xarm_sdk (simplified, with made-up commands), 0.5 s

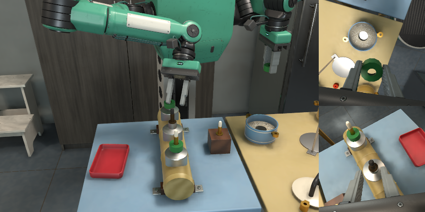R 512 -210 190, 53 -37 -76, -56 -83 0, 32. L 490 111 243, 0 0 -100, -99 14 0, 36. Camera 1273 -453 627, -84 21 -49, 27 96 -4
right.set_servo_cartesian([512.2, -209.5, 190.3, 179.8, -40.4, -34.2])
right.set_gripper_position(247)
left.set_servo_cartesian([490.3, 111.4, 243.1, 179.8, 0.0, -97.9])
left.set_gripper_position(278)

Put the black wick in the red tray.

right.set_servo_cartesian([535.4, -227.0, 157.2, 180.3, -40.7, -34.5])
left.set_servo_cartesian([490.0, 111.6, 243.3, 179.8, 0.1, -97.9])
left.set_gripper_position(198)
